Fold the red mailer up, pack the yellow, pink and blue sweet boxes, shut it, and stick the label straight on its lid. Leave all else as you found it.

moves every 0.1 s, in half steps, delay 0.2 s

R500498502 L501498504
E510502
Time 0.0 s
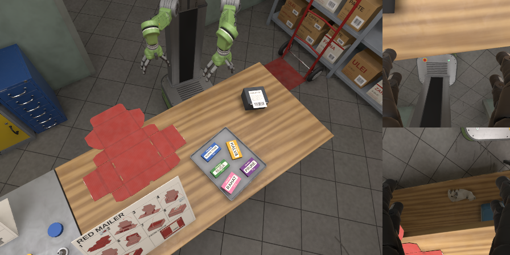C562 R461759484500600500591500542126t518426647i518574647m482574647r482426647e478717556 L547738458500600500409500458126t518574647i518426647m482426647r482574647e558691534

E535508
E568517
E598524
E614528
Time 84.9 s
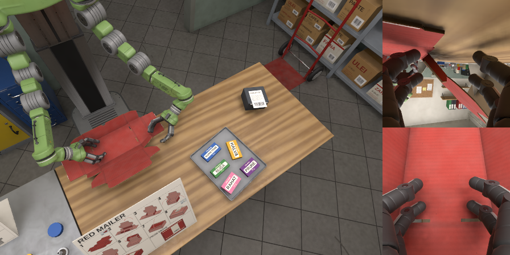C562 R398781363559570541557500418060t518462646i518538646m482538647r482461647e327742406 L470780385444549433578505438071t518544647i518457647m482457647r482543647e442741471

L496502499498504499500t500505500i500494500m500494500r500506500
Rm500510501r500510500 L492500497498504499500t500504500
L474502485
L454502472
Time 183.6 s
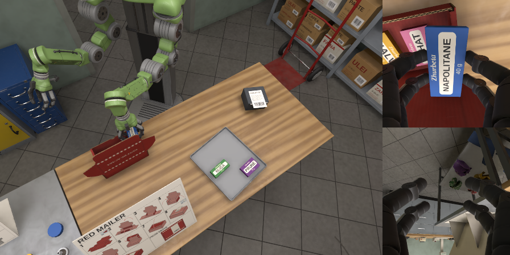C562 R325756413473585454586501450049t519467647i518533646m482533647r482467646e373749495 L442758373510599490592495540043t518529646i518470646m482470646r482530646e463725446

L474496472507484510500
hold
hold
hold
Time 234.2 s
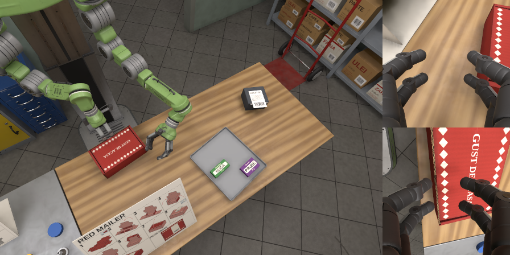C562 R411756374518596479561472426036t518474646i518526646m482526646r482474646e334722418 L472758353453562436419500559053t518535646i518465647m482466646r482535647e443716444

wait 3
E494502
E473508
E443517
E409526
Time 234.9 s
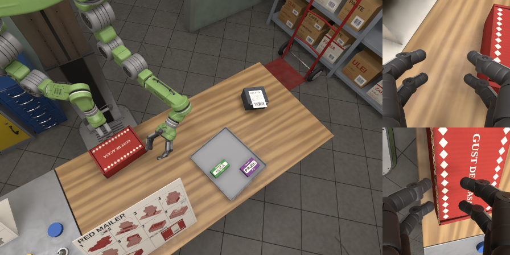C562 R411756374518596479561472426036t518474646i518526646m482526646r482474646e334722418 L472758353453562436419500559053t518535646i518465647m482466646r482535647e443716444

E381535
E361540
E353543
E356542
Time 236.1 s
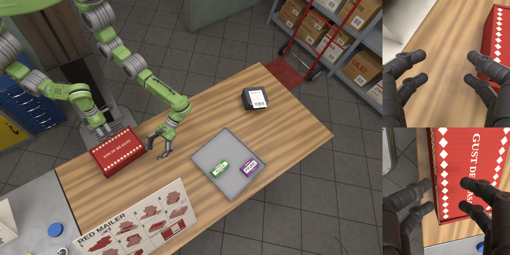C562 R411756374518596479561472426036t518474646i518526646m482526646r482474646e334722418 L472758353453562436419500559053t518535646i518465647m482466646r482535647e443716444

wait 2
R481496462512500492500t500505500i500495500m500495500r500505500 L504470520499502499500t500495500i500506500m500505500r500494500
R463492424523500483500t500511500i500489500m500490500r500510500 L511444536494506495500t500489500i500511500m500511500r500489500
R456488411527500478500t500511500i500489500m500489500r500511500 L512456535487512488500t500488500i500512500m500512500r500488500
R456490411527500478500t500506498i500490497m500491497r500509497 L507482525479518484500t500495500i500504500m500504500r500496500
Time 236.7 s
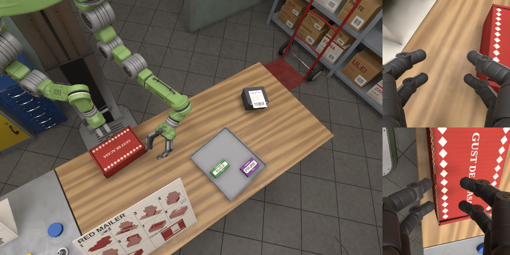C562 R410756371519596482561474425034t518475646i518525646m482525646r482475646e334722418 L472755354453561436420501560052t518534647i518466647m482466646r482534647e443716445

R458490409527500478500t500501500i500499500m500499500r500501500 L506496521478522483500t500492498i500512497m500511497r500488497
R459490410526500480500t500501500i500498500m500499500r500501500 L507498519476522482500t500498500i500502500m500502500r500498500
R458490412526500480500t500511497i500485495m500485495r500515495 L508498521476522482500t500495499i500507499m500506499r500493499
R458492412526500480500t500500501i500500501m500500501r500500501 L507498522476522482500t500486495i500519493m500519493r500481493
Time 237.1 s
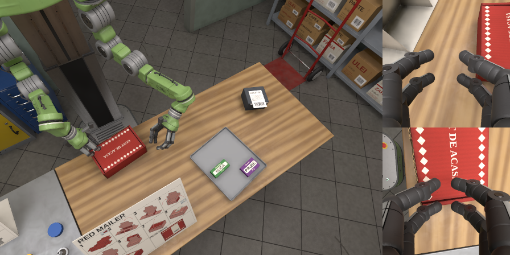C562 R402754352535594502557481420013t518485645i518514645m482514645r482486645e335720408 L475750360452558434428518567029t518523646i518477646m482477646r482523646e443716449

R458492412526500480500t500503499i500494498m500495499r500505499 L507496522476522482500t500498500i500503500m500502500r500497500
R456490413526500480500t500495502i500507503m500507503r500494503 L503498521475522483500t500504502i500494502m500495502r500506502
R458490412527500478500m500504502r500496502 L506498521475522483500i500489504
R459492413526500480500 L506498521476522482500
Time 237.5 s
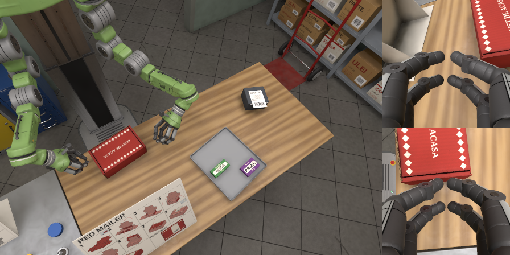C562 R393752333548585521556489418005t518489645i518510645m482510645r482490645e336714391 L477749365449553432444539573005t518512643i518491642m482490642r482509642e445718451

R459492416523502480500 L507496519478522483500m500498501
R463490422522502482500 L507498519478520483500
R476492449513500488500 L506498521478520483500
L507498522478520483500
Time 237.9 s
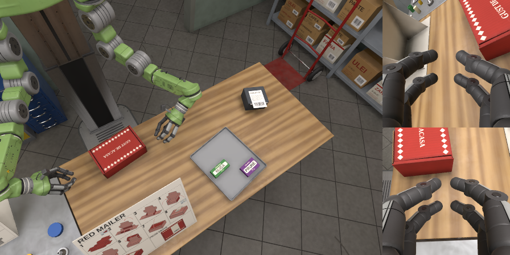C562 R385751314561570538555498416011t518486646i518514646m482514647r482486647e333704367 L478749369444547432462559571023t518520647i518481646m482480646r482520646e447719452

R500498503 L509496524476522482500
R503496505499502501500 L507496525476522482500
L509496524476522482500
R500500503 L508500521476522482500
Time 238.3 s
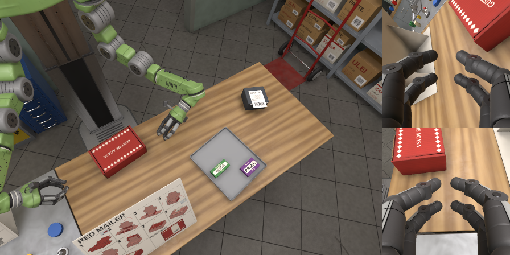C562 R381749307564564542555500416011t518486646i518514647m482514647r482486647e331700358 L480749373440543433482575564023t518520647i518481646m482480647r482520646e450720453

L508498518476520482500
L507496519476520482500
L506496521476522482500
L506496521476522482500
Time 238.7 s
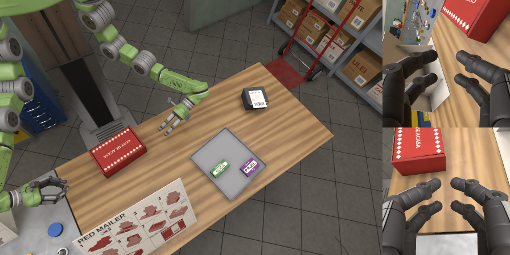C562 R382749308564564542554500416011t518486646i518514647m482514647r482486647e331700358 L482748377435540435503586550023t518520647i518481646m482480647r482520646e453720453

L507496522476522482500
L507498522478520483500
L504498514485514487500
L500498506
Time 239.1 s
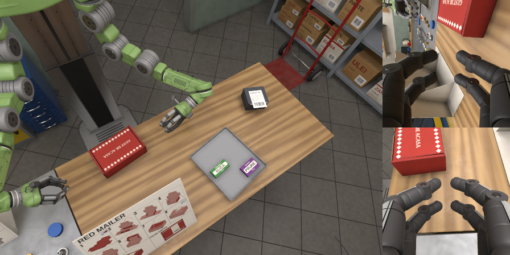C562 R382749308564564542554500416011t518486646i518514647m482514647r482486647e331700358 L483748381430538439522592532023t518520647i518481646m482480647r482520646e457718453

hold
hold
hold
hold
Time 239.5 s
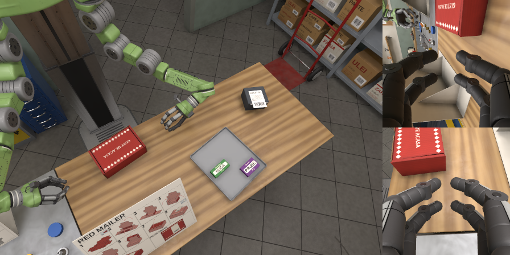C562 R382749307564564542554500416011t518486646i518514647m482514647r482486647e331700358 L484748383429538441529593524023t518520647i518481646m482480647r482520646e459717453

hold
R499498504
Re501548499 L499498504
hold
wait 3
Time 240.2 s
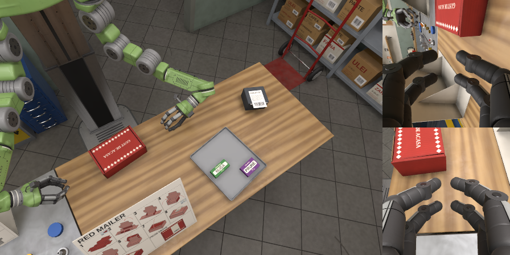C562 R382749308564564542554500416011t518486646i518514647m482514647r482486647e331700358 L484748383429538441529593524023t518520647i518481646m482480647r482520646e459717453

B500503500
B500507499
L500498503 B499512499
B499516499
B499521499
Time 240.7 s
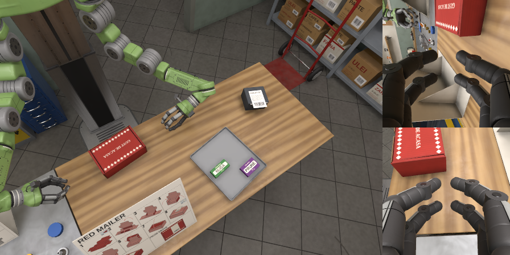C562 R383750308565564542554500416011t518486646i518514647m482514647r482486647e332700359 L485748384429538441529593524023t518520647i518481646m482480647r482520646e460717454

B499525498
B498528498
B498532497
R500498503 B498536497
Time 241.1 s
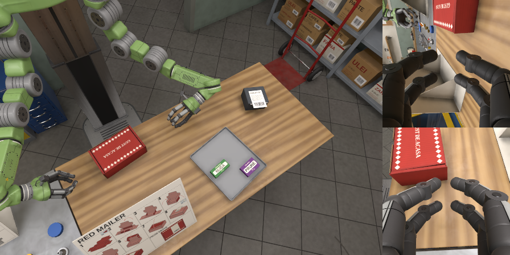C562 R390749314565564541554500416011t518486646i518514647m482514647r482486647e339700364 L493748389428538441529593524023t518520647i518481646m482480647r482520646e467717458

B498540497
B497543497
B497546497
B497549496
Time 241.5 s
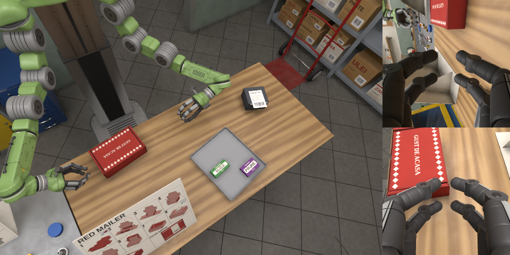C562 R402750323565564541553500415011t518486646i518514647m482514647r482486647e350700373 L505747397428538442530593524023t518520647i518481646m482480647r482520646e479717466

B497552496
B497555496
B497558496
B497560495
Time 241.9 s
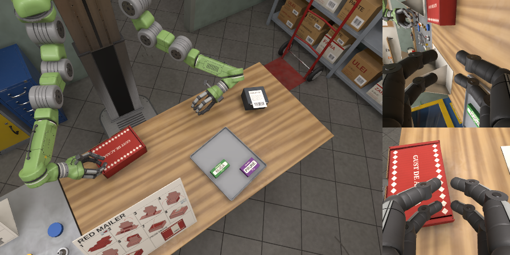C562 R420749337566564540552500414011t518486646i518514647m482514647r482486647e371700389 L525747410427538443530593523023t518520647i518481646m482480647r482520646e502717481

B497562495
B496564495
B496566496
B496567495
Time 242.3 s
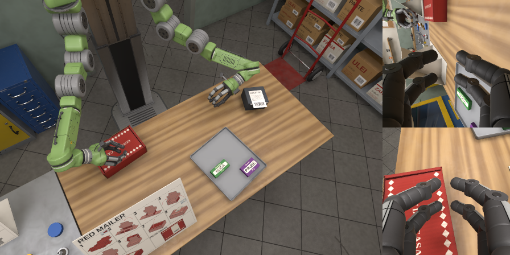C562 R438749350566564539551500414011t518486646i518514647m482514647r482486647e386700401 L543748422426538444530593523023t518520647i518481646m482480647r482520646e518717491

B496567495
B496568495
B497569495
B497569495
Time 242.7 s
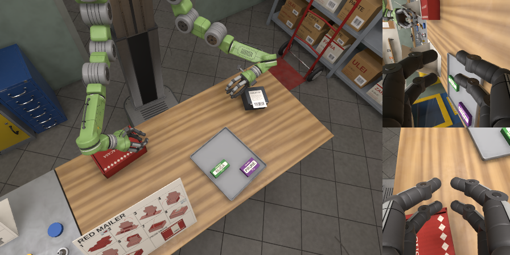C562 R460749366567564538549500413011t518486646i518514647m482514647r482486647e409700417 L566748436426538445530593522023t518520647i518481646m482480647r482520646e542717505

B496569495
B496569495
B496569494
B496568495
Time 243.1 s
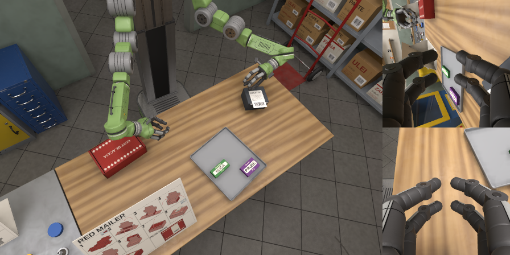C562 R483749382567564537548500412011t518486646i518514647m482514647r482486647e433700434 L590748450425538446531593522023t518520647i518481646m482480647r482520646e567717520

B496567495
B497565495
B497564495
B497562496
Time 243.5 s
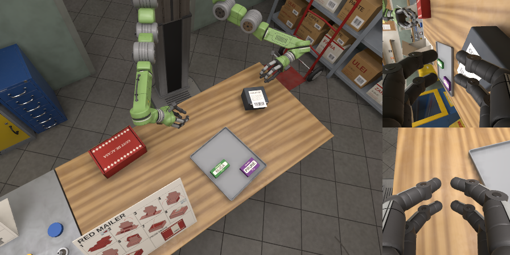C562 R506749398568564536547500412011t518486646i518514647m482514647r482486647e457700450 L614748464424538447531593521023t518520647i518481646m482480647r482520646e592717534

B496559496
B496557495
B497555495
B497553496
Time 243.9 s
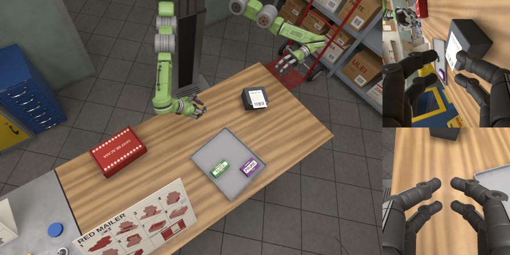C562 R527749411568564535545500411011t518486646i518514647m482514647r482486647e478700465 L636748476423538448531593521023t518520647i518481646m482480647r482520646e615717547

B497550497
B498546497
B498543497
B498539497
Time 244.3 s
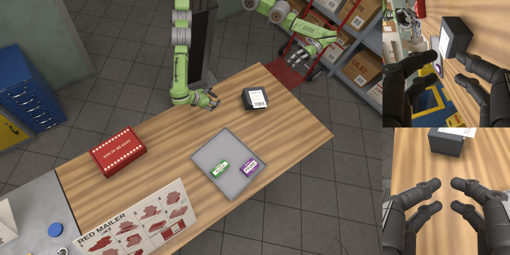C562 R544749423569564534544500410011t518486646i518514647m482514647r482486647e497700477 L654748486422538449531593521023t518520647i518481646m482480647r482520646e635717557

B498535497
B498532497
B498528498
B499524498
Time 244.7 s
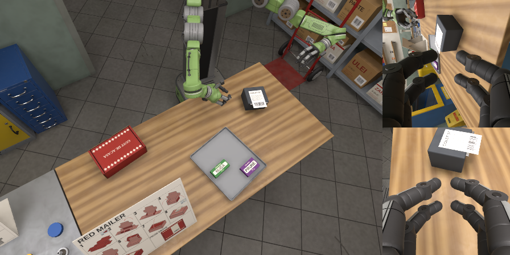C562 R557749431569564533544500410011t518486646i518514647m482514647r482486647e511700486 L668748493422538450532593520023t518520647i518481646m482480647r482520646e650717565

B499520499
B499516499
B499512499
B500508499
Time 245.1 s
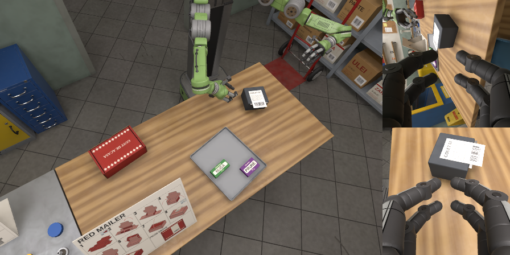C562 R565749435569564533543500410011t518486646i518514647m482514647r482486647e520700491 L676748498422537450532593520023t518520647i518481646m482480647r482520646e659717569

hold
B500503497
B499507490
B499513482
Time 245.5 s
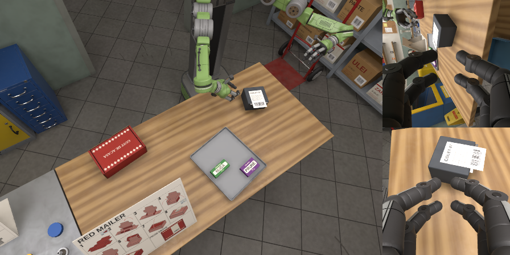C562 R567749437569564533543500410011t518486646i518514647m482514647r482486647e523700493 L679748499422538450532593520023t518520647i518481646m482480647r482520646e662717571

B498519475
L504500505499500502500 B498526468
B498532461
B498536454
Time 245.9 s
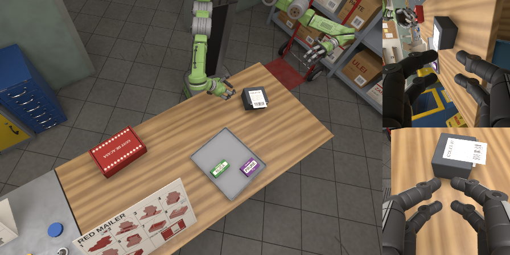C562 R562750439571564529537500407011t518486646i518514647m482514647r482486647e523700497 L677747494419538455533593518023t518520647i518481646m482480647r482520646e665717568

B498540448
L499498502 B499545442
B499549437
B499553431
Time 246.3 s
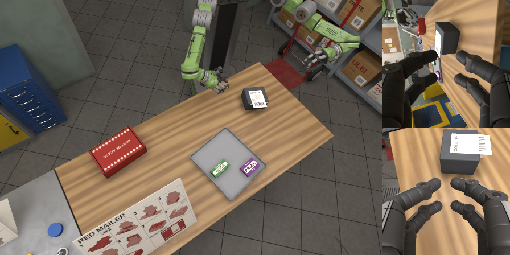C562 R554749448575564518524500403011t518486646i518514647m482514647r482486647e523700510 L676748486413537467535593513023t518520647i518481646m482480647r482520646e674717561

B499556428
B499559424
R504498503 B499561422
B499562420
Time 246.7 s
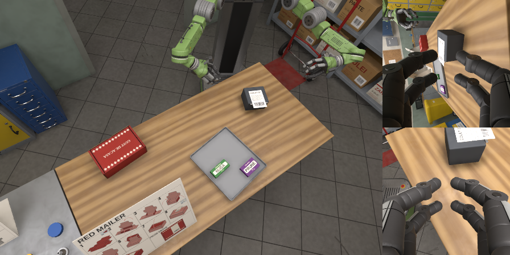C562 R544749462577564502503500400011t518486646i518514647m482514647r482486647e526700529 L671747474408537487537593505023t518520647i518481646m482480647r482520646e684717548

B499563418
B499564417
B499565416
B499564417
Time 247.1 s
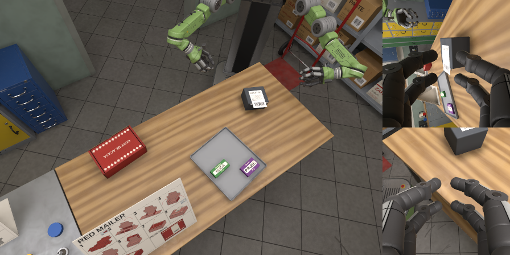C562 R536749481575564483478500402011t518486646i518514647m482514647r482486647e535700550 L662748461408537509537593496023t518520647i518481646m482480647r482520646e693717530

B499563419
B499562420
B499560423
B499557426
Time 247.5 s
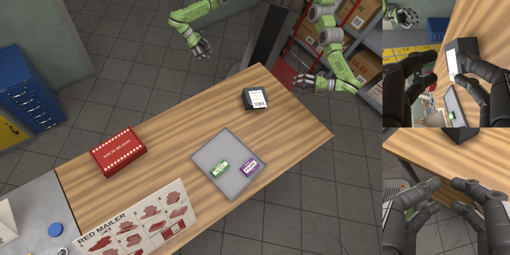C562 R534749502568564465454500411011t518486646i518514647m482514647r482486647e550700568 L650747451413537532535593487023t518520647i518481646m482480647r482520646e698717510

B498554431
B498550435
L500498504 B498547440
B499542445
